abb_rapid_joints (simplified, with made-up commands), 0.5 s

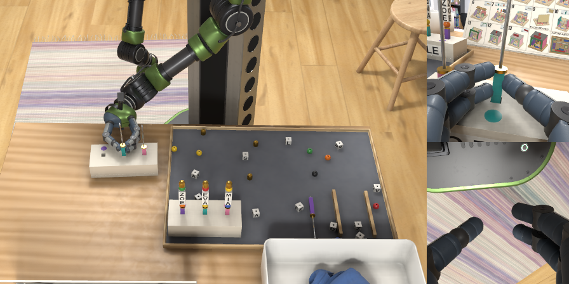R joints -21 -12 37 14 -64 10, 73 -199 548, 0 0 -100, 100 0 0, 27, tips 0 -23 145, 12 22 147, -12 22 147. L joints -32 1 57 -122 -51 -136, 546 174 890, 66 75 1, 75 -66 2, 5, tips 0 12 145, 12 -11 146, -12 -11 147. Torso joints 726. Base. Camera 1283 1043 2102, -54 -42 -73, -63 78 2
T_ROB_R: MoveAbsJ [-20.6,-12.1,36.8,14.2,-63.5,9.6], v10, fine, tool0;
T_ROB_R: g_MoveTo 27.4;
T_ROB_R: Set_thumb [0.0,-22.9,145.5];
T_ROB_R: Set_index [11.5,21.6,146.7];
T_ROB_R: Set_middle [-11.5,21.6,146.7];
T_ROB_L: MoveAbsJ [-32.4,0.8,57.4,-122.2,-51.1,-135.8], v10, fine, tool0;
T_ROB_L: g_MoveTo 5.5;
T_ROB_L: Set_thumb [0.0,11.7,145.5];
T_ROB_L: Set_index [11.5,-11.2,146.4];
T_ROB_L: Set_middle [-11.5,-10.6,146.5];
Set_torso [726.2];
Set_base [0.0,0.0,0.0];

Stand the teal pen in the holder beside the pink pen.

T_ROB_R: g_MoveTo 27.2;
T_ROB_R: Set_thumb [0.0,-23.1,145.6];
T_ROB_R: Set_index [11.5,21.2,147.1];
T_ROB_R: Set_middle [-11.5,21.2,147.1];
T_ROB_L: MoveAbsJ [-32.3,1.1,56.9,-122.2,-51.7,-135.4], v10, fine, tool0;
T_ROB_L: g_MoveTo 12.9;
T_ROB_L: Set_thumb [0.0,16.1,145.9];
T_ROB_L: Set_index [11.5,-15.7,146.8];
T_ROB_L: Set_middle [-11.5,-14.9,146.9];
Set_base [-0.1,-0.2,0.0];
